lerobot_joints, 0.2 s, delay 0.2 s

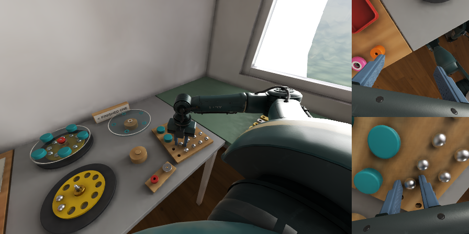R joints 60 73 -73 115 -103 83 95, 385 -336 29, 1 0 -100, -80 -59 -1, 30. L joints 111 69 -96 137 -75 94 -155, 300 239 185, 0 0 -100, -69 -72 1, 88. Torso joints 348. Base. Head -41 38. Camera 95 -56 489, 60 -52 -61, -65 -76 0
{"right_j1.pos": 60.5, "right_j2.pos": 73.1, "right_j3.pos": -72.7, "right_j4.pos": 115.4, "right_j5.pos": -102.7, "right_j6.pos": 82.9, "right_j7.pos": 95.3, "right_grip.pos": 28, "left_j1.pos": 111.3, "left_j2.pos": 68.9, "left_j3.pos": -96.3, "left_j4.pos": 137.1, "left_j5.pos": -74.5, "left_j6.pos": 93.5, "left_j7.pos": -155.4, "left_grip.pos": 80, "t1.pos": 348.1, "forward.pos": 0.0, "left.pos": 0.0, "turn_left.pos": 0.0, "pan.pos": -40.6, "tilt.pos": 37.7}

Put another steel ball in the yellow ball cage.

{"right_j1.pos": 60.5, "right_j2.pos": 73.1, "right_j3.pos": -72.7, "right_j4.pos": 115.4, "right_j5.pos": -102.7, "right_j6.pos": 82.9, "right_j7.pos": 94.9, "right_grip.pos": 13, "left_j1.pos": 111.3, "left_j2.pos": 68.9, "left_j3.pos": -96.3, "left_j4.pos": 137.1, "left_j5.pos": -74.5, "left_j6.pos": 93.6, "left_j7.pos": -155.4, "left_grip.pos": 80, "t1.pos": 348.1, "forward.pos": -0.1, "left.pos": 0.1, "turn_left.pos": 0.0, "pan.pos": -40.6, "tilt.pos": 37.7}
